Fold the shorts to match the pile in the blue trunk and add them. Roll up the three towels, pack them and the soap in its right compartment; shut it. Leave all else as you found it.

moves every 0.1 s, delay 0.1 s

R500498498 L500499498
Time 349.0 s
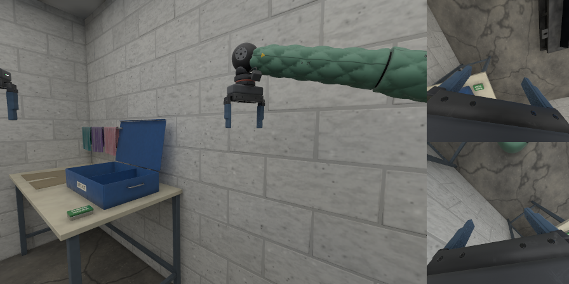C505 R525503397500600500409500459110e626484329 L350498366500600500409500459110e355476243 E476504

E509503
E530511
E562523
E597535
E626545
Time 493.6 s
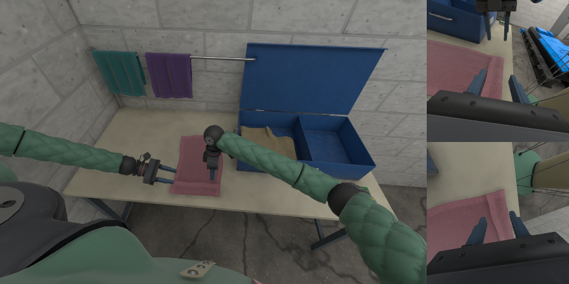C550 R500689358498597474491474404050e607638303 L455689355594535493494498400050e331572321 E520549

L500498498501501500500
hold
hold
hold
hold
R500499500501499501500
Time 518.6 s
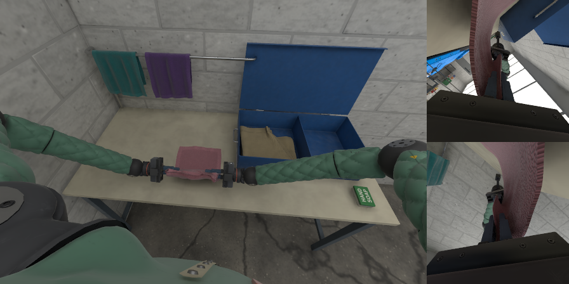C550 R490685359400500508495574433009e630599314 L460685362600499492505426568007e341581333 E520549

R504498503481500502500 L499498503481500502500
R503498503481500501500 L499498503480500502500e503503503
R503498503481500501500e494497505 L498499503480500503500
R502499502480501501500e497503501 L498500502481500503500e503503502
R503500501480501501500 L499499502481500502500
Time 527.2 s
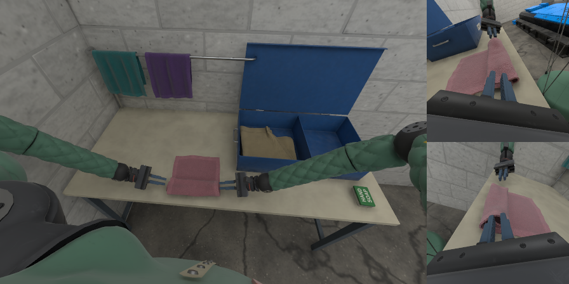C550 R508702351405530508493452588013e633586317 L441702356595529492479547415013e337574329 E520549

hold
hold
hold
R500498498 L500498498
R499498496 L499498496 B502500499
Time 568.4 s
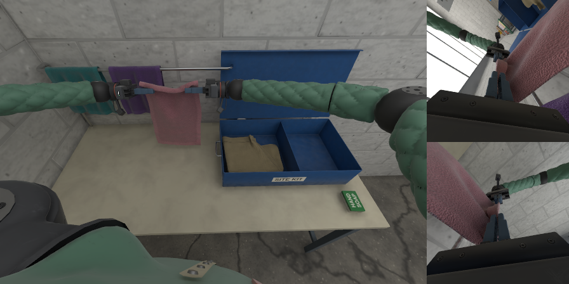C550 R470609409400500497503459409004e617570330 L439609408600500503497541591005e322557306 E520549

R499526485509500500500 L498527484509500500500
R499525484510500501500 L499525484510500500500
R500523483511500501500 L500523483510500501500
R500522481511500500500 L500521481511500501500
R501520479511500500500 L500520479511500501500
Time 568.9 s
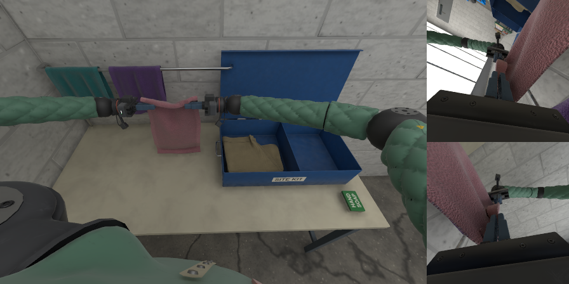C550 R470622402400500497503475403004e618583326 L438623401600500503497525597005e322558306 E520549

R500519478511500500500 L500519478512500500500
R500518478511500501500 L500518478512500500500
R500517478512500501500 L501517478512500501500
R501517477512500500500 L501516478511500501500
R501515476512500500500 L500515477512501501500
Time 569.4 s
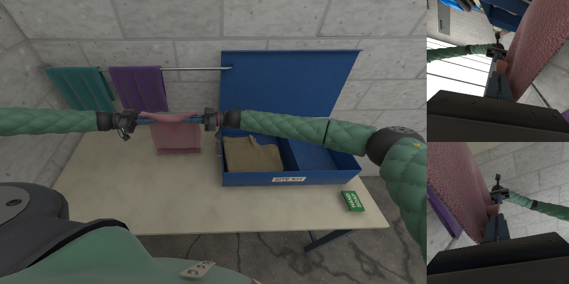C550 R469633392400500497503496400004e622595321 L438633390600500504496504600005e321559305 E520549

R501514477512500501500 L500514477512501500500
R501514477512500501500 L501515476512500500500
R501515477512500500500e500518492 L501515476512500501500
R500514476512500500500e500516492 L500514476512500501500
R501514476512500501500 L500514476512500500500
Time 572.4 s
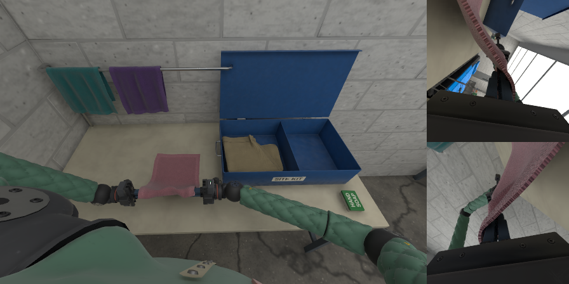C550 R468682333400500497501598479004e628651272 L436682332600501503500402521004e324571308 E520549

R501513492517500499500 L500512492517501502500
R501512493517500499500 L500511493517501502500
R501512492517500499500 L501511493517501503500
R501510493518499498500 L501511493517500503500
R500511493518499498500 L501512492517500504500
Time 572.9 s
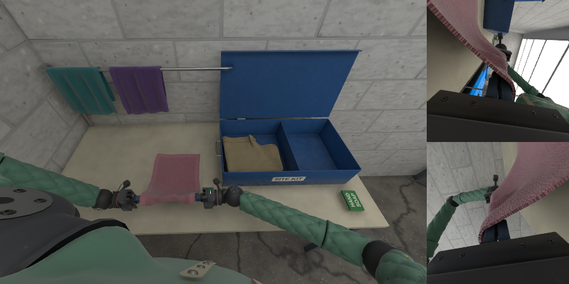C550 R468689329400503497503599510004e626656265 L437689328600504503504401491004e325575310 E520549

R500511494517499498500 L501511493517501504500
R501511493517499497500 L500510493517501504500
R501510493517499497500 L500510493517501504500
R501510492518499497500 L501511493518502504500
R501510492517498497500 L501511493517502504500
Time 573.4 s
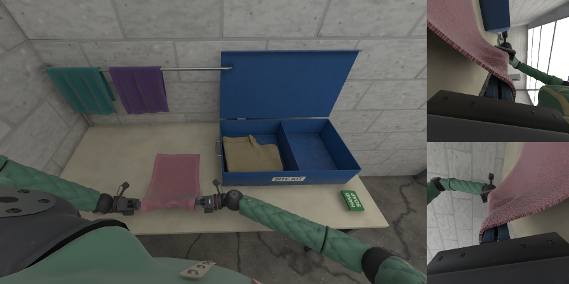C550 R468696326400509497507592540004e625659262 L437696325600509503510408461004e326578310 E520549

R501510493517498497500 L501511492517502504500
R500510493517498497500e498501500 L501510492517502505500
R500511492517498496500 L501509492517503505500
R501510492517497495500 L500509492517503506500
R501510492517497495500 L501510492516503506500
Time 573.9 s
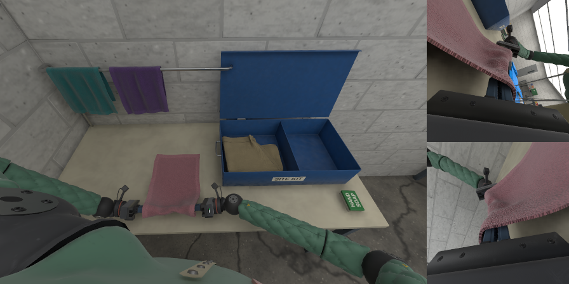C550 R468702323401516497510575566004e625660259 L437702322599516503514426435004e326580310 E520549

R501509491517497495500 L500510492516503506500
R501509491517496495500 L501509492516504506500
R501508493516496494500 L500508492516504507500
R501509493516496494500 L500509492516504507500
R501508493515496494500 L500509492515504507497
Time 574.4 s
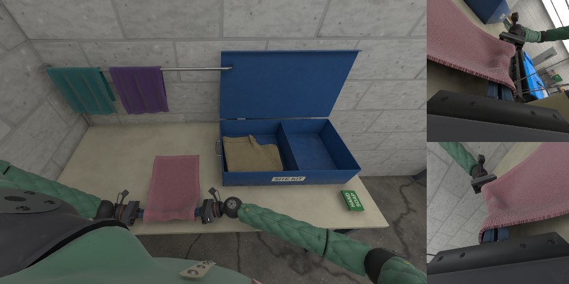C550 R468707320404526497511551585004e627658261 L437707318596527503516449415004e326581309 E520549

R501505494509497496500 L501505495509503505500
hold
R501499499501499500500 L501498499501500500507
hold
hold
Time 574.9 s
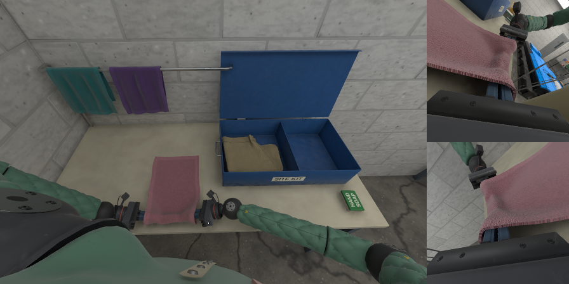C550 R468709318405531497510540591004e628656264 L437709317595531503516460410004e326581308 E520549

L500499498
hold
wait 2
R500499498500501500510 L500498499500500500510
R500499498500501500508 L500498499500500500508
hold
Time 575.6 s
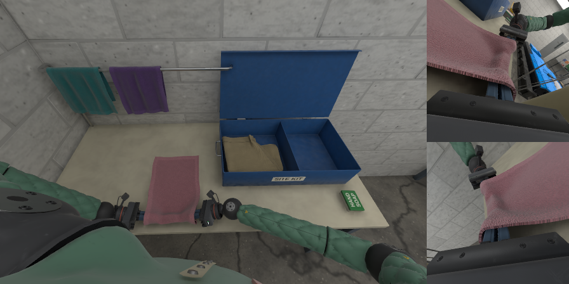C550 R468709318405531497511541591004e628657263 L437709317595531503516460410004e326581308 E520549

R501498499
L501499499
hold
hold
hold
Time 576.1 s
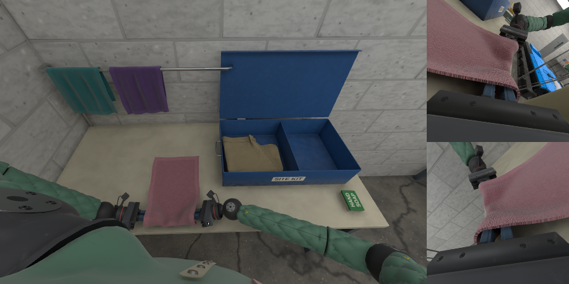C550 R468709318405531497511541591012e628656263 L437709317595531503516460410012e326581308 E520549

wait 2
R504498499 L497497498
R510496499 L491495498
R514494499 L487494498
R516493499 L486494499
R516494500 L485494499
R516494500 L485494499
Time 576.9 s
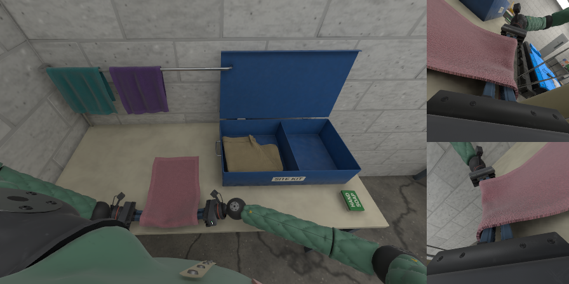C550 R473708318405531497511540591012e632655261 L432708317595531503516460410012e324578307 E520549

R516494500 L485494498
R515493499 L486494498
R515494499 L485493498
R516494499 L485493499
R516494499 L485494499
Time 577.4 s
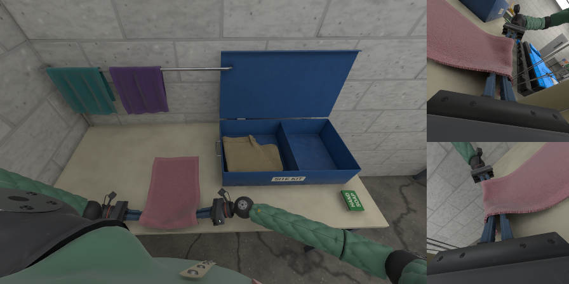C550 R481705319405531497511541591012e637652258 L424705317595531503516460410012e322573305 E520549

R516494499 L486494499
R512495500 L489495498
L494497498
R502498499
hold
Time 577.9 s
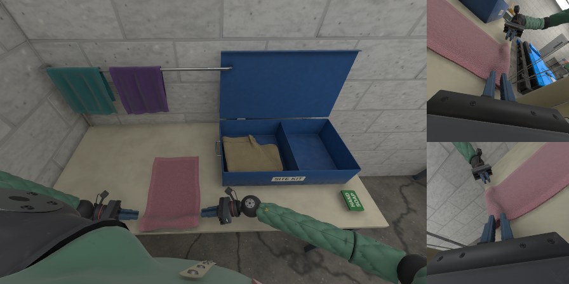C549 R487703319405531497511540591012e641650256 L418703317595531503516460410012e321569303 E520549

L501498499
hold
hold
L501498499
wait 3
R498496495482506498509e503489517 L500496496482494501510
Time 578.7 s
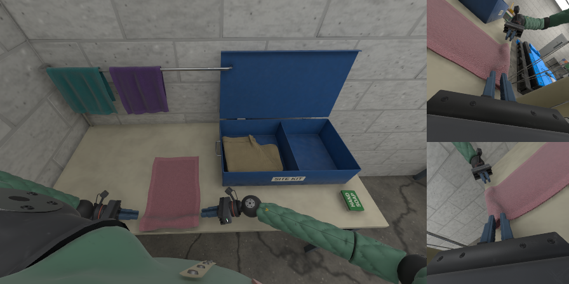C549 R487703319405531497511541591012e642650255 L418703317595531503516460410012e321569303 E520549

R497493491463512497518e508478530 L500493492463487501519
R497491491455516496500 L499491490454484502500
R497492490454516496519 L499491490453483502509
R496492490453517496500 L499491490453483502500
R496492490453517496510 L500493490454482501509
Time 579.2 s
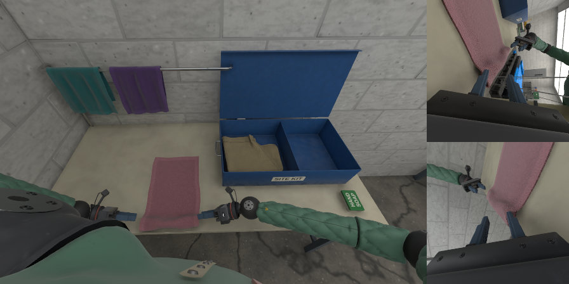C550 R485700315406535497530585542039e646639268 L417700313593535503534415460040e319564301 E520549

R497494493454517496500 L499494493455482500500
R499496496455517497509 L499496496455482500509
R500498497454518498500 L501498497453482499500
R501498498453519498509 L501498498453481499509
R501499499454519498500 L501498498454481499500
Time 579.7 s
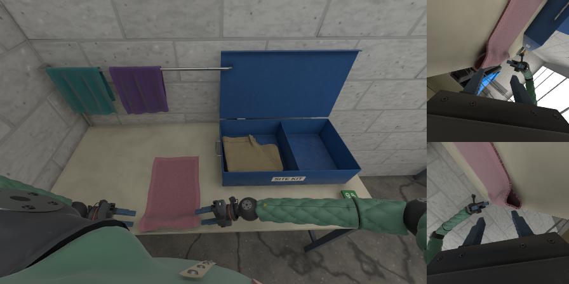C550 R484698313407537497535583457067e646625285 L417698311593537503532417545066e319561299 E520549

R501499499454518499509 L501498499454481499509
R500499498454518499500 L501499499454481498500
R500498499455518499509 L500499499455481498510
R500498499455518498500 L500499498454481499500
R500499499455518499500 L501499499455482499500
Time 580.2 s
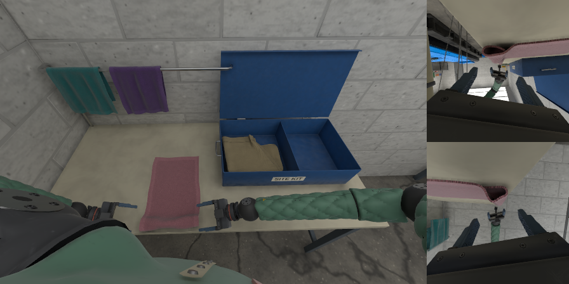C550 R484698313407537497511520403085e644618292 L417698311593537503505480598086e319561299 E520549

R497499499455518499500 L504498499455482498500
R494499498455518499500 L507498499455482498500
R493498499456517498500 L509499499455482499500
R493499499455517498500 L509499499454481499500
R492499499455518499500 L509499499454481499500
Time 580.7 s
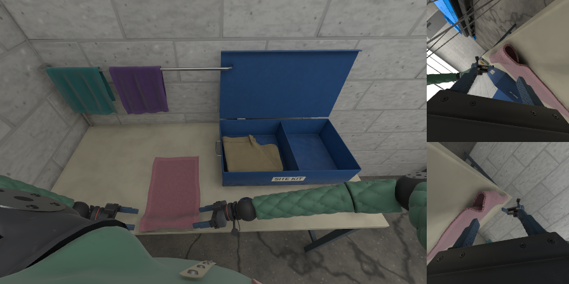C550 R482698313407538497479443421085e641614298 L420698311593538503475557578086e319562300 E520549

R492499498455519499500 L509499499454481498500
R492499498454519499500 L509498499454481498500
R492498498455518499500 L509498498455482499500
R492498499455518499500 L508499498455482499500
R492499498454518499500 L509499499454481499500
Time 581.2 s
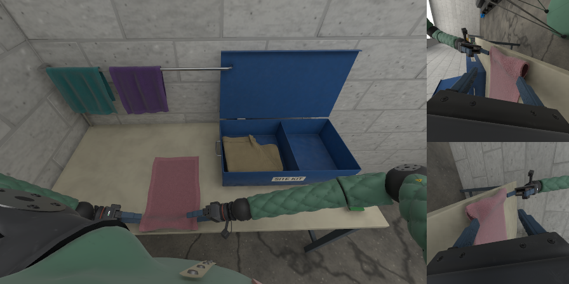C550 R477698313407537497463407497085e636613304 L424698311593538503462593501086e319564300 E520549

R492499498455518499500 L509499499454481498500
R492498499455518498500 L509498499454481498500
R493498499454518498500 L509499499454481498500e502505506
R492498498455518499500 L509498500454482499500e503504507
R493500498455518499500e483492516 L510499500450480499500
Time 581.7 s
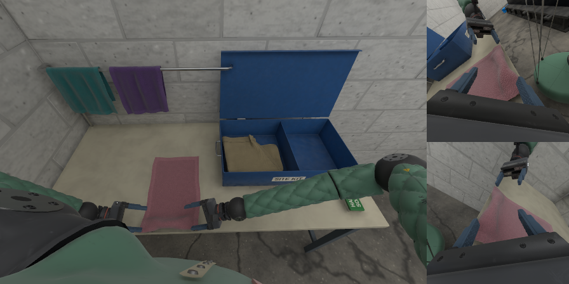C550 R473698312407537497473440576085e630609310 L428698311593537503476565428086e320565301 E520549

R492500498457517499500e482490517 L510500499449479499500
R494505498472512498500e482493515 L508505498468487499500
R494511498486506498500e483499511 L507511498486494500500
R494516498494502499500e483505508 L507516499494497501500
R494515499497502499500e484505507 L506515499496498501500
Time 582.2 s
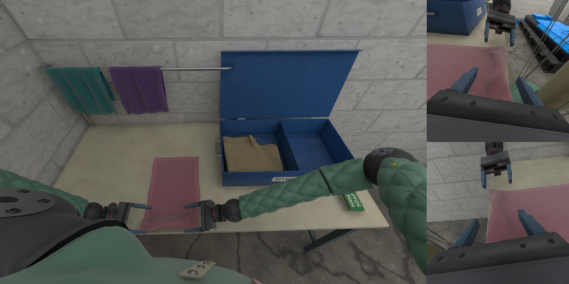C550 R470702312408538497492488599085e624608315 L432702311592538503498513401086e322569304 E520549

R497509499e488502506 L504509499498499501500
Re492499505
R501499498500500500500e494496505 L501499498
R500498497e493496506
Re493495507
